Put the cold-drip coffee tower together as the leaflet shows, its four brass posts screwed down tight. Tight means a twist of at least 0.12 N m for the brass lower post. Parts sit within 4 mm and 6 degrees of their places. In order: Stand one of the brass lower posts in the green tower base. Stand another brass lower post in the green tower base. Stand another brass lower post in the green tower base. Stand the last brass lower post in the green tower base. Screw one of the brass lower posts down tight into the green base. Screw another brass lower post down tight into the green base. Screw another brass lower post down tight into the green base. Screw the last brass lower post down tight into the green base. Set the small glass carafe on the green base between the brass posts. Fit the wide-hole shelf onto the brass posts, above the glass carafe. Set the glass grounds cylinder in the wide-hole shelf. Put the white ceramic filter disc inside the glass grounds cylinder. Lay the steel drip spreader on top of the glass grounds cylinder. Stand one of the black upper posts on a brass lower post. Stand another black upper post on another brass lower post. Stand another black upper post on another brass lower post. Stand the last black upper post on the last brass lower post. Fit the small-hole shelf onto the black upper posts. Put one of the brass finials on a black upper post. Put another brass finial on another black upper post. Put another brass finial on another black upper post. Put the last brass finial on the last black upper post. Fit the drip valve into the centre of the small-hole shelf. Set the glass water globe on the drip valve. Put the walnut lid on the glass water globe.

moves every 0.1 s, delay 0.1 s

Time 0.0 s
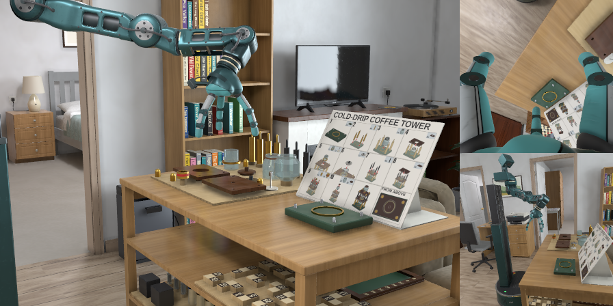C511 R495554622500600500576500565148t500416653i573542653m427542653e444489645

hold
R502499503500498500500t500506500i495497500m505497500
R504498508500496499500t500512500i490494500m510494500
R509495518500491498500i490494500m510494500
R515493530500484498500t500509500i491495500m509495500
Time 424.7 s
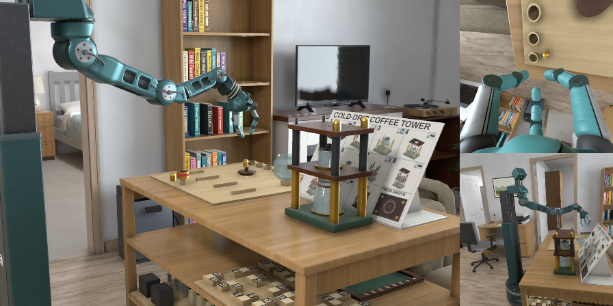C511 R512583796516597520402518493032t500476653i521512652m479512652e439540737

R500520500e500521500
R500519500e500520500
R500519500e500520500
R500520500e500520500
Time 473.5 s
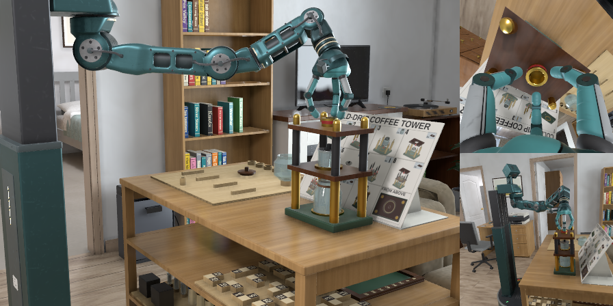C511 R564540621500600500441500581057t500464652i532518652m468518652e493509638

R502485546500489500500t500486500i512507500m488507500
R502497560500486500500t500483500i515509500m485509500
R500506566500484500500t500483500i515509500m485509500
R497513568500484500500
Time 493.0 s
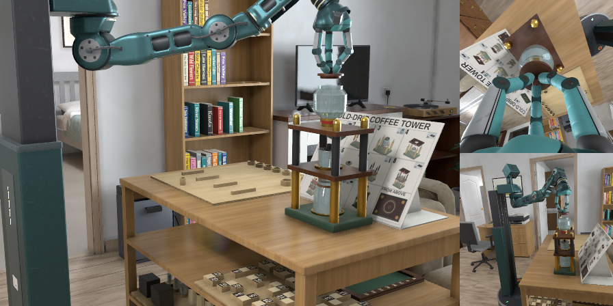C511 R564514619500600500415500552009t500487652i511506652m489507652e493491633

hold
hold
hold
hold
hold
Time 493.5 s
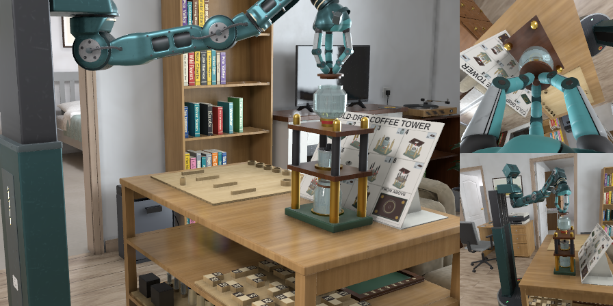C511 R564514619500600500415500552009t500487652i511506652m489507652e493491633

R501503501
R501505501
R501506501
R500506500
R500507500
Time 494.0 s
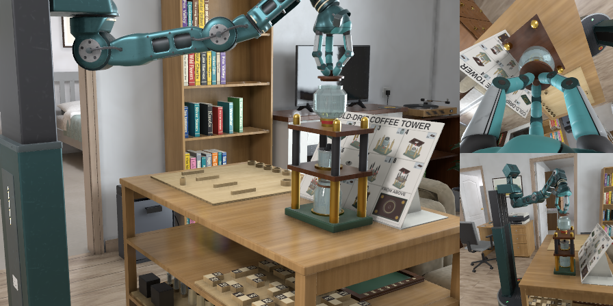C511 R564516619500600500415500552009t500487652i511506652m489507652e493494633

R500507500
R500505500
R500505500
R499506500
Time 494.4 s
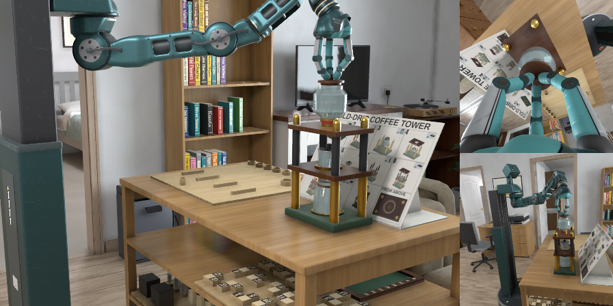C511 R564518619500600500415500552009t500487652i511506652m489507652e493496633

R499506500
R500504500
hold
hold
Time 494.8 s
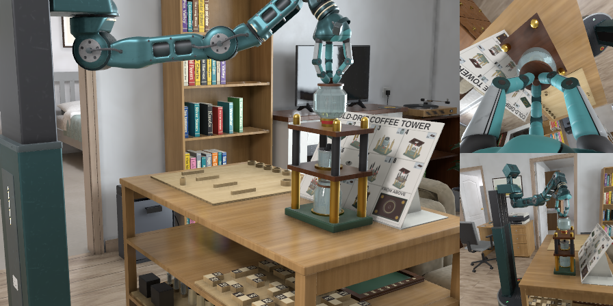C511 R564520619500600500415500552009t500487652i511506652m489507652e493498633

Rt500508496i489494494m511494494
Rt500501500i499500500m501500500
Rt500499500i501500500m499500500
Rt500498500i501501500m499501500
Rt500498499i502501499m498501499
Rt500497500i502501500m498501500
Rt500492500i508504500m493504500
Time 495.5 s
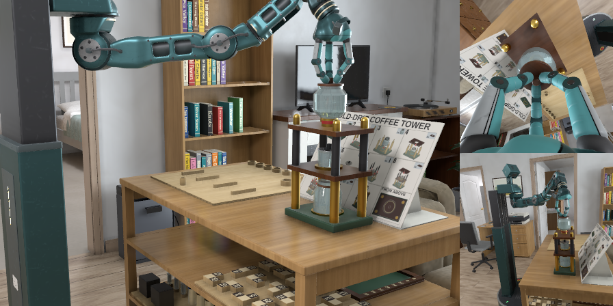C511 R564520619500600500415500552015t500485652i513508652m487508652e493498633

Rt500490501i509505501m492505501
Rt500490501i509505501m491505501
Ri507504501m493504501
Rt500496500
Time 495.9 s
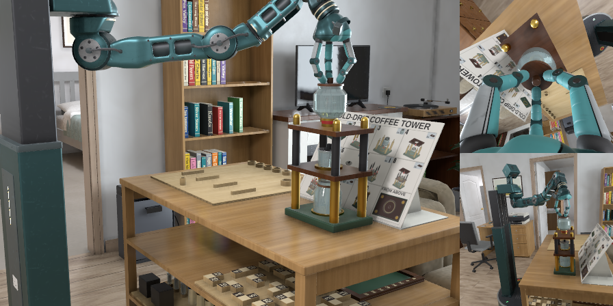C511 R564520619500600500415500552031t500476652i520512652m480512652e493498633

Rt500503499i497498499m503498499
R500498500t500511496i488493495m512493495
R500491500t500517493i480488490m520488490
R500481503t500516493i480488489m520488489
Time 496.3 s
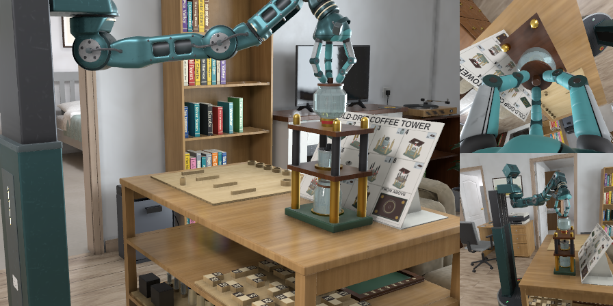C511 R564520619500600500415500552021t500481650i516509650m484509650e493498633

R500471509500498500500t500493503i507504504m492504504
R500469523500496500500t500482506i518511507m481511507
R500475539500493500500t500477506i523513507m477513507
R499485557500490500500t500481502i519511503m481511503
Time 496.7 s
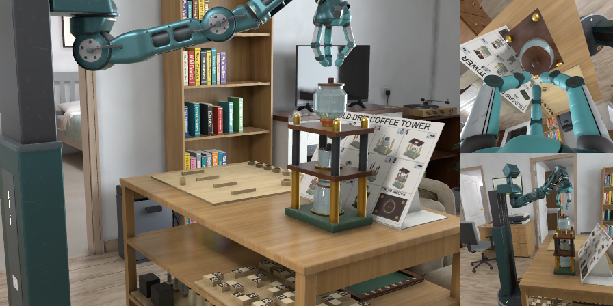C511 R564508627500600500412500548034t500473652i521512652m479512652e492483638

R497493571500487500500i512507501
R493498576500486500500
R489499574500486500500
R486499567501487500500
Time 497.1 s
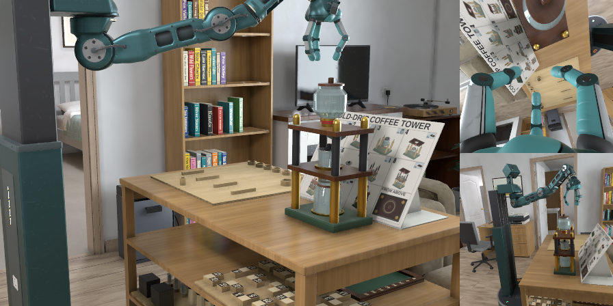C511 R562506657500600499405500530060t500462652i533519653m467519653e491486654

R484502558501489500500
R487504544501491500500
R492506528500494500500
R496505514
